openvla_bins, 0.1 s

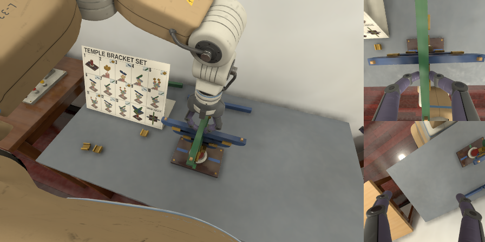R 401 61 299, 0 58 81, -61 -64 46, 126, tips 0 -74 146, 0 74 147. L 58 23 528, -1 55 83, 95 27 -17, 11, tips 0 14 145, 0 -13 146. Base. Head 23 54. Camera 702, 0 -58 -82

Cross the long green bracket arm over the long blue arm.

128 128 128 128 128 128 255 128 128 128 128 128 128 128 130 130 127 128 128 0 128 128 128 128 128 128 128 128 128 128 128
